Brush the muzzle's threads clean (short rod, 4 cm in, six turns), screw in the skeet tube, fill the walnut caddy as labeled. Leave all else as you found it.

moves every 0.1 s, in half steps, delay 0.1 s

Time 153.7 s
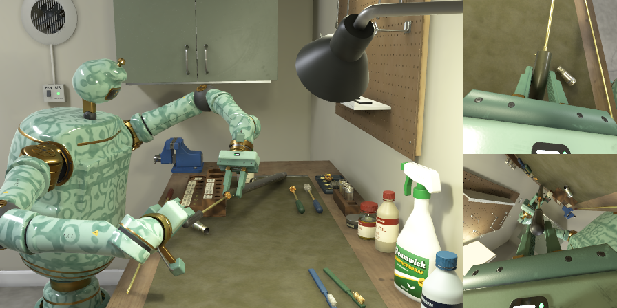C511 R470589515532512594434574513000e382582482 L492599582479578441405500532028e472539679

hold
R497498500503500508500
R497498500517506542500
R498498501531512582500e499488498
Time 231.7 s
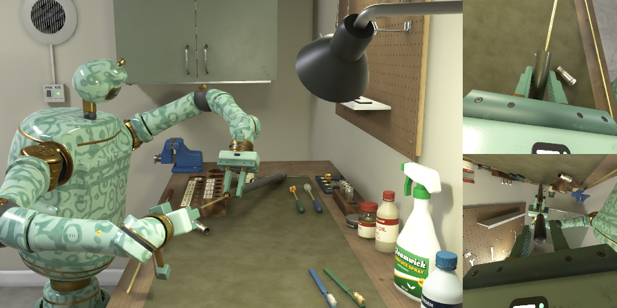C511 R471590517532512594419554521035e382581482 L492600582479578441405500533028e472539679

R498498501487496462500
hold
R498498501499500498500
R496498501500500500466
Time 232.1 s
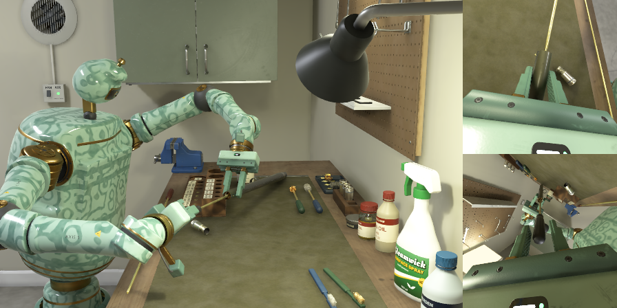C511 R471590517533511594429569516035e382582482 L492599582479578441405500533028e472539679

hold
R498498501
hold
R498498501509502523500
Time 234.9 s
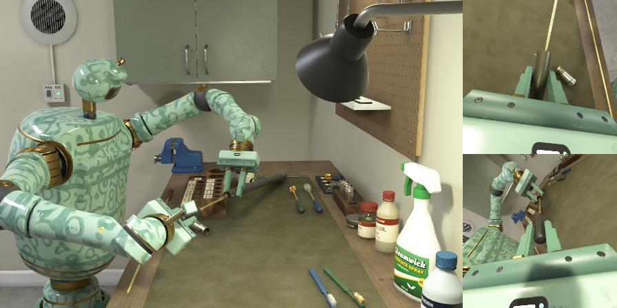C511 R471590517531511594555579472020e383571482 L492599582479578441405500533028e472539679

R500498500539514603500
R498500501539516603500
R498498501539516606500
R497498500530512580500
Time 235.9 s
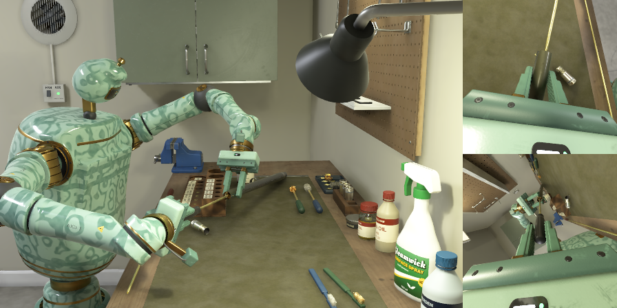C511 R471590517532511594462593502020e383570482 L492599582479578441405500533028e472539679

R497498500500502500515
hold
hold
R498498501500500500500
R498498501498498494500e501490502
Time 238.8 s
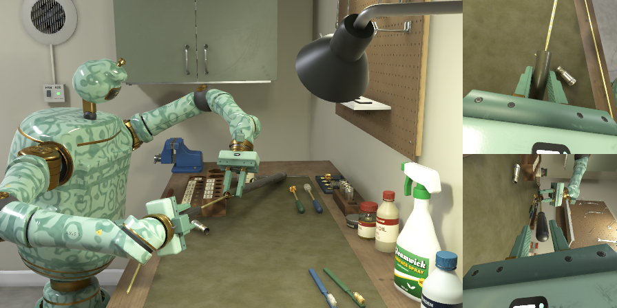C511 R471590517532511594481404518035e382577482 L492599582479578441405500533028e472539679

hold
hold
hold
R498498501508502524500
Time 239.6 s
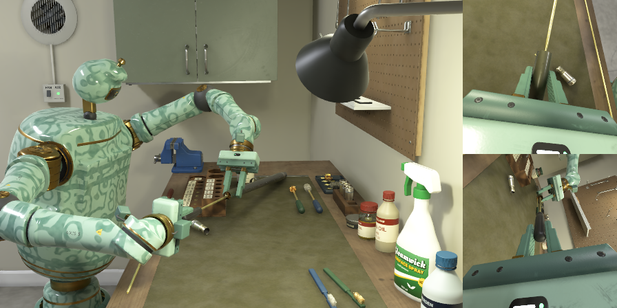C511 R471590517532511594531405501020e382577482 L492599582479578441405500533028e472539679

R498498501539514603500
R497498500539514603500
R497498500540514605500
R500496500539514603500
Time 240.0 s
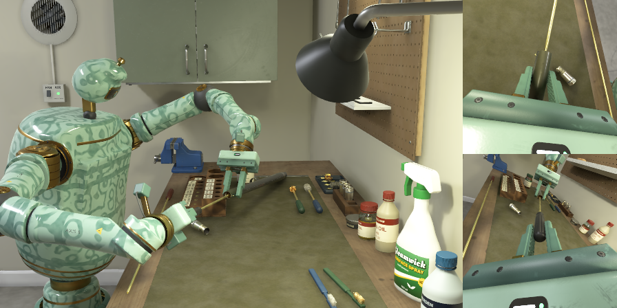C511 R471590517532511594591468473020e382574482 L492599582479578441405500533028e472539679

R498498501539514603500
R498498501539514603500
R498498501540514605500e500486500
R500498500540514605500
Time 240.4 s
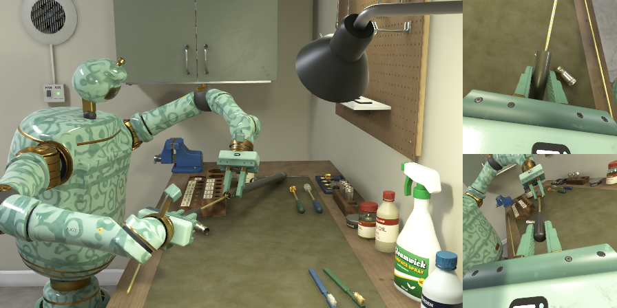C511 R471590517531511594581548467020e383572482 L492599582479578441405500533028e472539679

R500498500539514603500
R498498501539516603500
R498498501536514603500
R497498500537514604500
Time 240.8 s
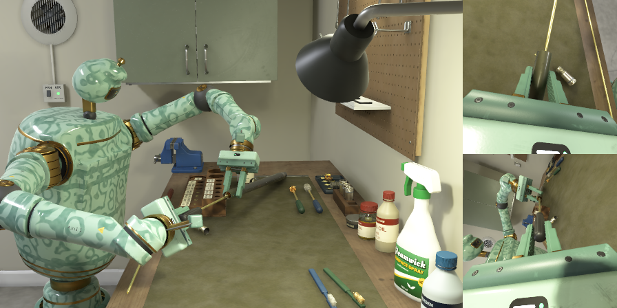C511 R471590517532511594528594480020e383571482 L492600582479578441405500533028e472539679

R500498500539514603500e500488500
R500498500531512582500
R498498501514506539500
hold
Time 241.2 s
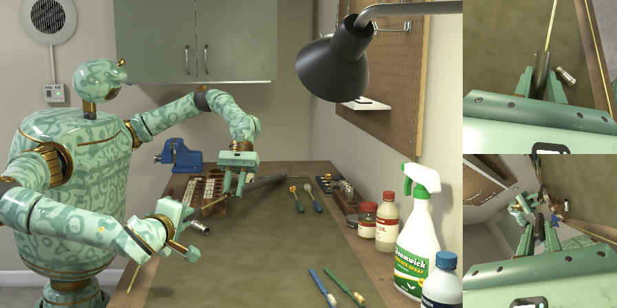C511 R471590517532511594463593502020e383569482 L492600582479578441405500533028e472539679

hold
hold
R500498500500502500515
hold
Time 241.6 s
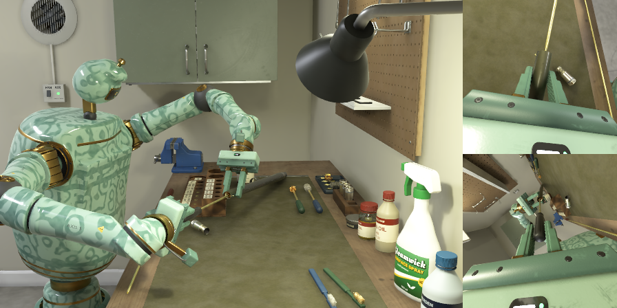C511 R471590517532511594463593502022e383569482 L492600582479578441405500533028e472539679

hold
R496498501
R496498501496498495500
R498498501494498485500
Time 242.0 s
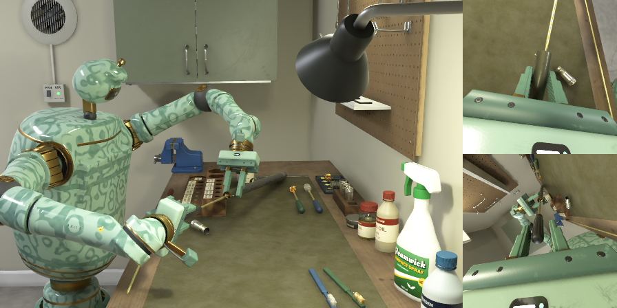C511 R471590517532511594464593501035e383569482 L492599582479578441405500533028e472539679

R498498501486496461500
R498498501473492430500
R497498500466488411500
R497498500464488405500
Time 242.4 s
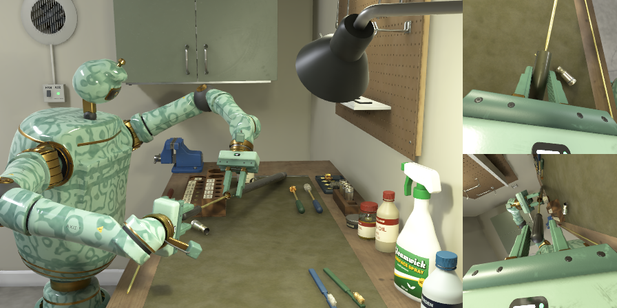C511 R471590517532511594501599488035e383571482 L492599582479578441405500533028e472539679

R498498501465488406500e498504501
R497498502464488405500
R497498502464488405500
R497500500465490406500
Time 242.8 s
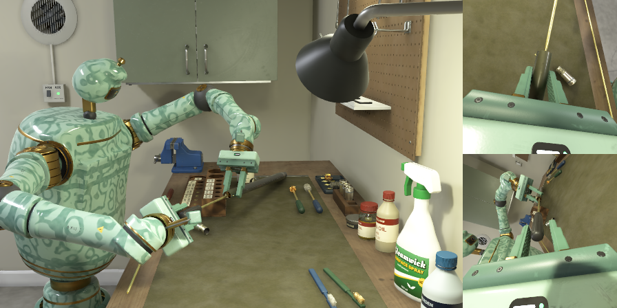C511 R471590517532511594566568469035e383572482 L492599582479578440405500533028e472539679

R499498498464490405500
R498498501463488403500
R497498502464488405500e500504500
R498498501464488405500
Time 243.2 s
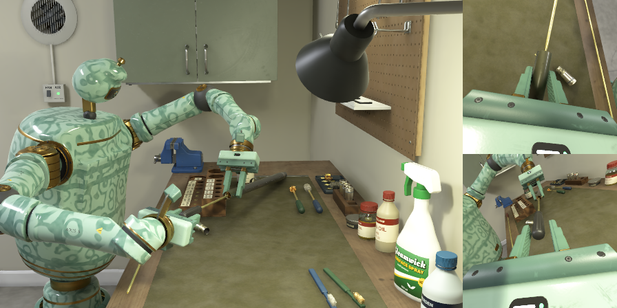C511 R471590517532511594595499468035e382574482 L492599582479578441405500533028e472539679

R497496500463488403500
R497498500464488405500
R497498500466488403500
R498500501464488405500
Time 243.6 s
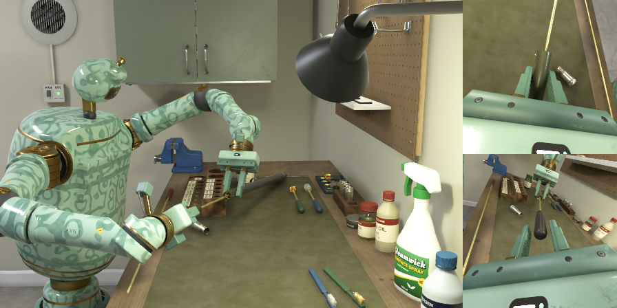C511 R471590517532511594570431484035e382576482 L492599582479578441405500533028e472539679

R498500501472492426500e497500500
R497498502487496462500
hold
hold
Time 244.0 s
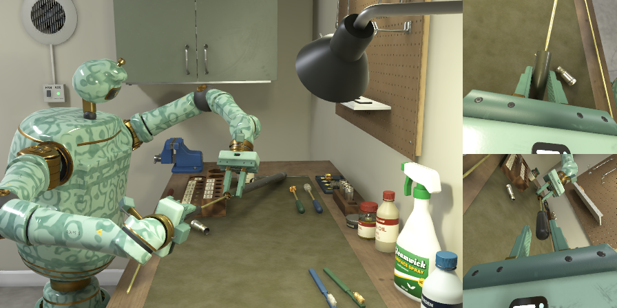C511 R471590517532511594534406499035e382576482 L492599582479578441405500533028e472539679

R498498501500500500466
hold
hold
hold
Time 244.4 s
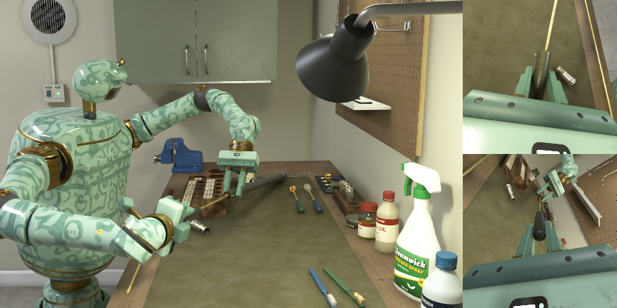C511 R471590517532511594534406499020e382576482 L492599582479578441405500533028e472539679

R498498501508504524500
R498498501524508562500
R497498500533512588500
R498498501537512597500
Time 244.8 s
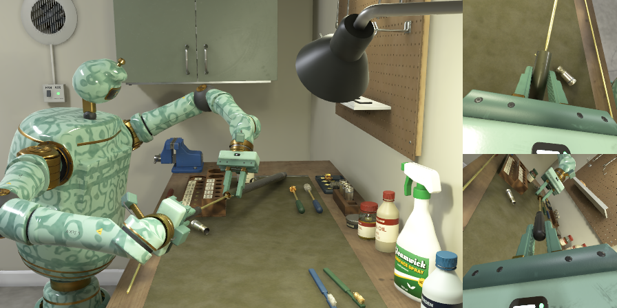C511 R471590517532511594561421489020e382575482 L492599582479578441405500533028e472539679

R498498501537512597500
R498496501537512597500e500488500
R498496501538514599500
R498498501537514600500
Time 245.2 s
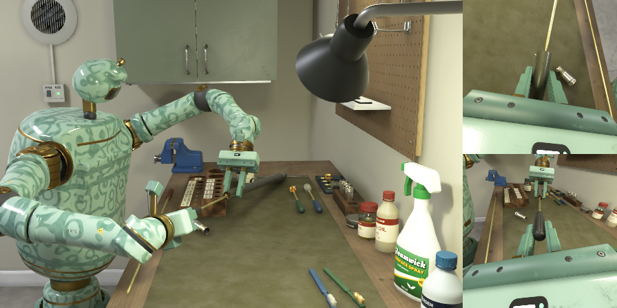C511 R471590517532512594595488470020e383573482 L492599582479578441405500533028e472539679

R499498498537514597500
R499498498538514599500
R500498500538514599500
R498498501537514597500e500486500
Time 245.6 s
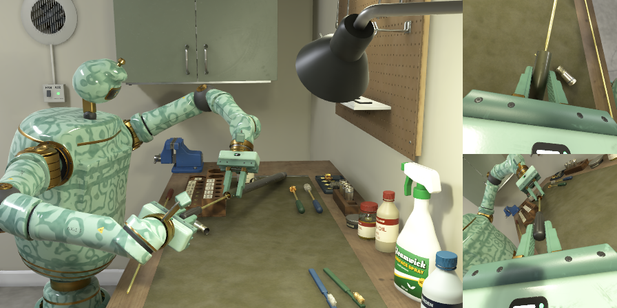C511 R471590517531511594572562469020e383572482 L492599582479578441405500533028e472539679

R498498501535514598500
R498498501537514600500
R498500501537514600500
R500498500535514598500
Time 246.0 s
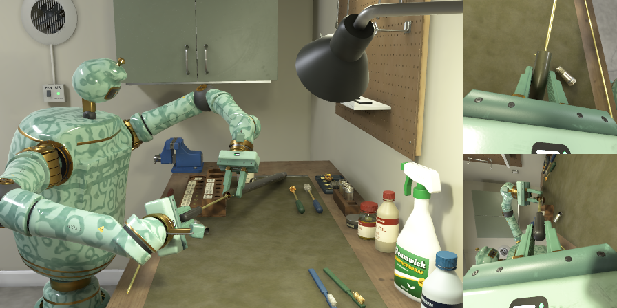C511 R471590517532511594497599489020e383570482 L492600582479578441405500533028e472539679

R500498500527510577500
R497498500513506538500
hold
hold
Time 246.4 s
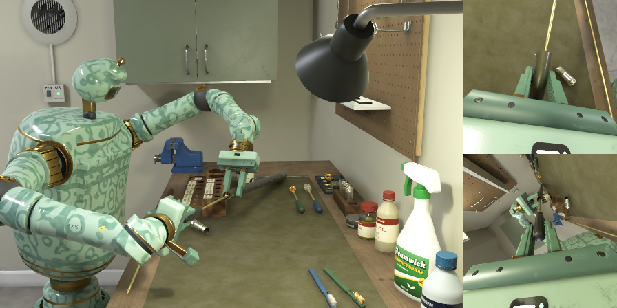C511 R471590517532511594462593502020e383569482 L492600582479578441405500533028e472539679

hold
R500500500500502500515
hold
R498498501
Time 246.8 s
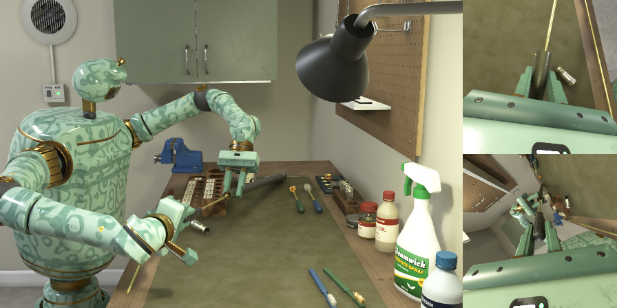C511 R471590517532511594462593502034e383569482 L492600582479578441405500533028e472539679

hold
R496496501491496477500
R497498500478492439500
R498498501467490412500
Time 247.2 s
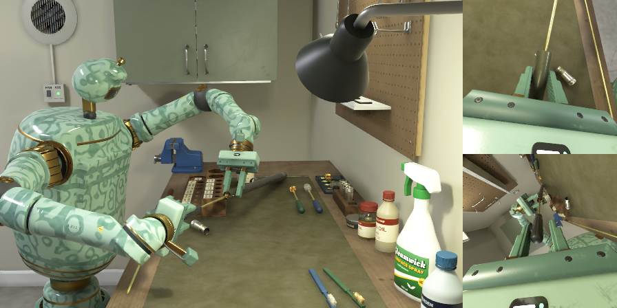C511 R471590517532511594482598494035e383570482 L492599582479578441405500533028e472539679

R498500501463488403500e500502500
R497498502463488403500
R498496501463488403500
R497498500463488403500
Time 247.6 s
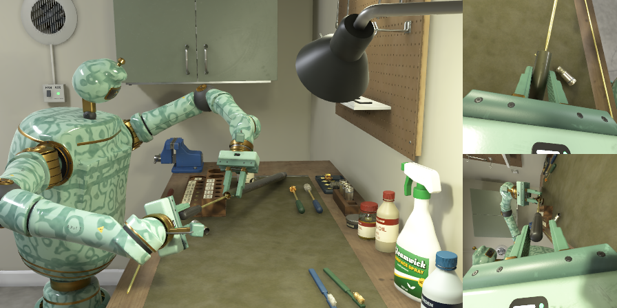C511 R471590517532512594552581472035e383571482 L492599582479578441405500533028e472539679

R497498500465488402500
R497498500465488402500
R498498501463488403500
R498498501463488403500
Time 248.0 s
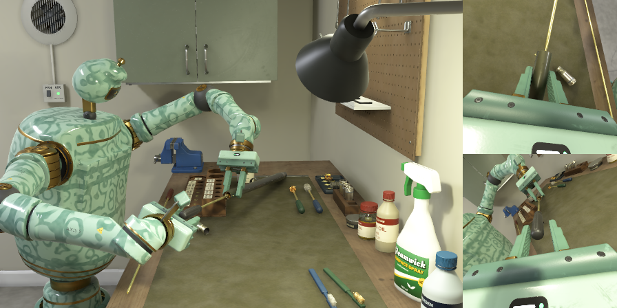C511 R471590517532511594591525466035e383574482 L492599582479578441405500533028e472539679

R498498501464488405500e496502501
R497500500465490402500
R497498500463488400500
R496498501463488403500
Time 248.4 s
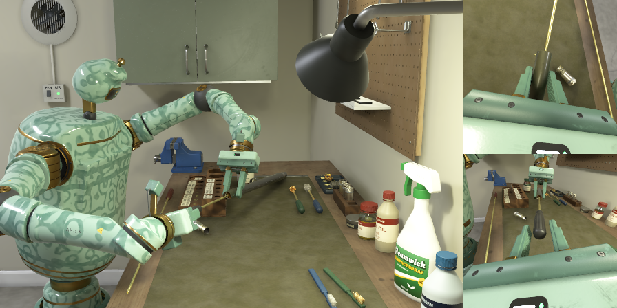C511 R471590517532511594579442480035e382575482 L492599582479578441405500533028e472539679

R497498502463488403500
R498498501463488403500
R498498501464488405500e500502500
R498498501466488403500
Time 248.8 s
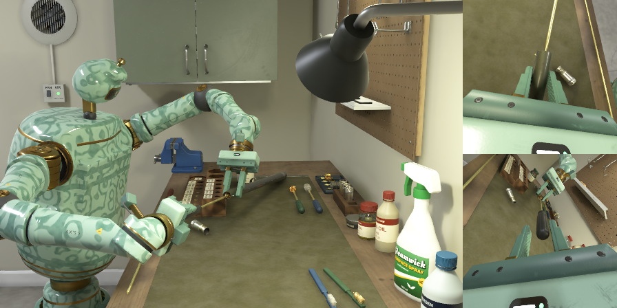C511 R471590517532512594528404502035e382577482 L492599582479578441405500533028e472539679

R498498501463488400500
R497498500463488403500
R497498500463488403500
R498498501465488402500
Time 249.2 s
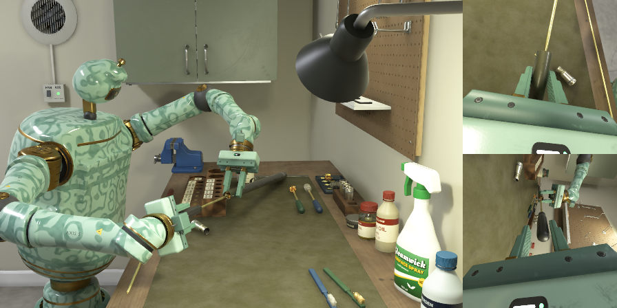C511 R471590517532512594448419528035e382578482 L492599582479578441405500533028e472539679

R498498501465488402500
R498498501464488405500e498502501
R497498502463488403500
R497498502465488426500
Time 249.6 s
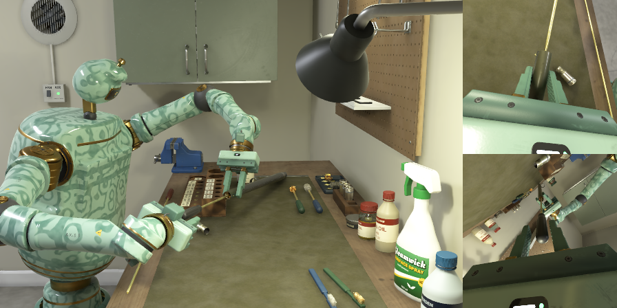C511 R471590517532512594407483534035e382580482 L492599582479578440405500533028e472539679

R497502500466492471500
R499500498461498504500
R497500500453500517500
R497502500450500520500
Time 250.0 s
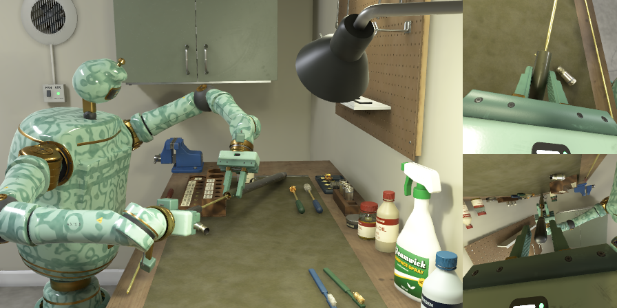C511 R471590517531531590405501532035e383576482 L492600582479578441405500533028e472539679

R496502498448500521500
R496502498447502519500
R496500498447500519500e524462505
R496500498451500519500
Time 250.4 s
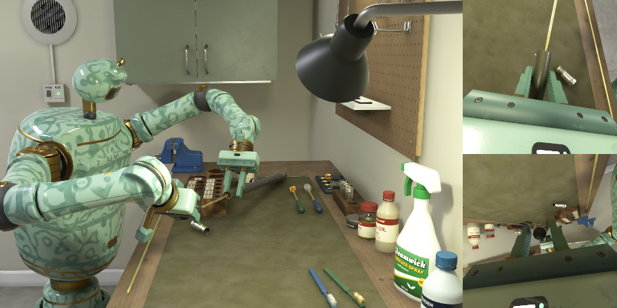C511 R470591516523571567405500532035e387569483 L492599582479578441405500533028e472539679

R498500497458500517500
R499500498471500511500
R497498500486500505500
R496498501496500501466
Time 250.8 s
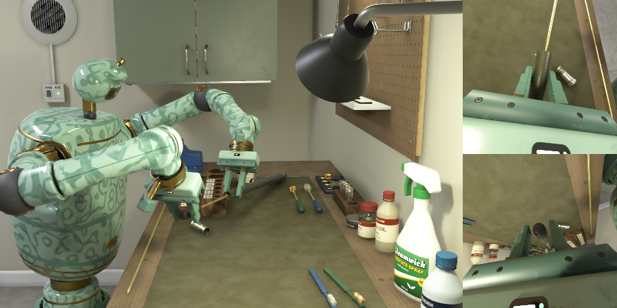C511 R470591516516585549405500532035e391565484 L492600582479578441405500533028e472539679

hold
R498498501
hold
hold
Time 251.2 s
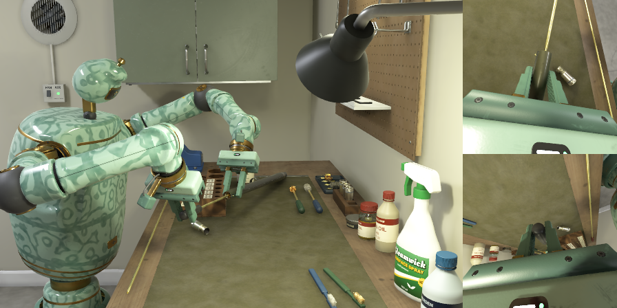C511 R470591516517586549405500532019e391565484 L492599582479578441405500533028e472539679

hold
R492496486
R487494472
R484492465
R484492465
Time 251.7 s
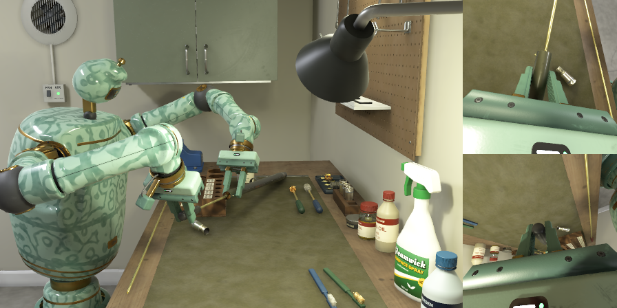C511 R469591512516586549405500532019e389564484 L492599582479578440405500533028e472539679

R490494480
hold
hold
hold
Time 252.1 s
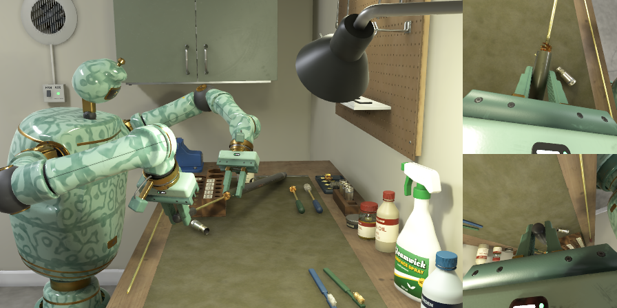C511 R468590508517586549405500532019e389564483 L492599582479578440405500533028e472539679

R494494492
R490494480502500499500
R486492471
R484492465
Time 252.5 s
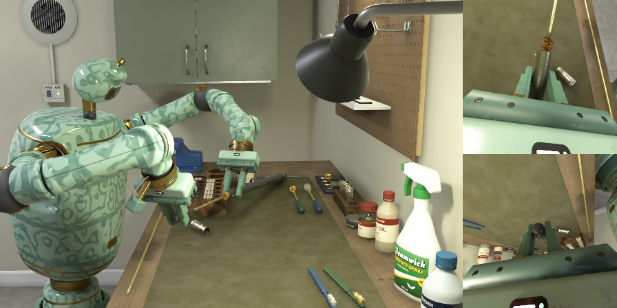C511 R466589503517585550405500532019e387564483 L492599582479578440405500533028e472539679

R483490460
R492494459502502499500 L500498503
R529516469505508496500 L498510501502500499500
R568542482505514494500 L497526500506500498500
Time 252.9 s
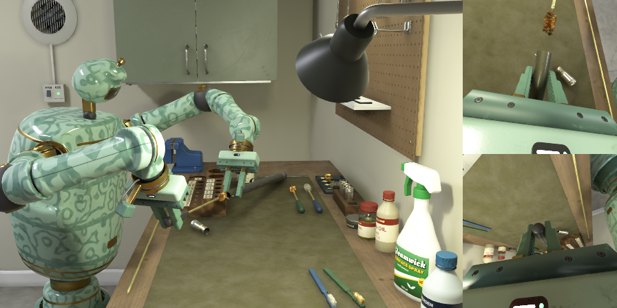C511 R469591495520584551406501535019e388564483 L492601582480578441405500533028e472540678

R590560498507520492500 L498542497509500498500
R594570510508524491500 L498550497510500497500
R590580518509524496500 L496554498509500496500
R580584520509522498500 L497552500509500496500
